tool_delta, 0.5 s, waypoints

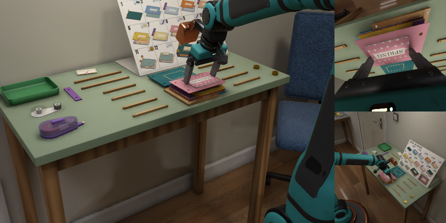R 104 488 1184, -19 94 28, -83 0 -56, 99. Camera 1340, 0 46 89, 100 0 0

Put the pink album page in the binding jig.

R501499505500500500489
